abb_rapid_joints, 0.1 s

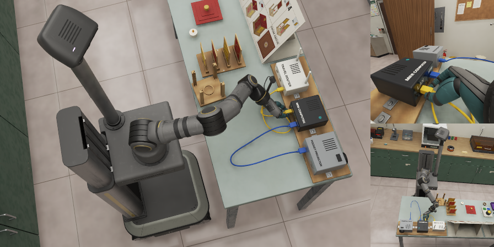R joints 16 68 47 85 63 -76 4, 640 24 41, 72 -3 -70, -2 -100 1, 2, tips 11 30 104, 13 51 105, 6 38 53. Torso joints 584. Base. Camera 193 -569 1705, 1 37 -93, 97 -24 -8
MoveAbsJ [16.0,68.4,47.3,84.5,63.3,-76.2,3.6], vmax, fine, tool0;
g_MoveTo 1.6;
Set_thumb [11.1,30.2,103.8];
Set_index [13.0,51.0,105.2];
Set_middle [5.6,37.8,53.1];
Set_torso [583.6];
Set_base [0.0,0.0,0.0];

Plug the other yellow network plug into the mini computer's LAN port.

MoveAbsJ [15.6,69.0,47.3,82.6,63.2,-75.0,2.5], vmax, fine, tool0;
g_MoveTo 0.0;
Set_thumb [16.7,56.2,91.2];
Set_index [19.4,22.9,90.3];
Set_middle [5.5,37.3,53.4];
Set_base [0.2,0.0,0.0];
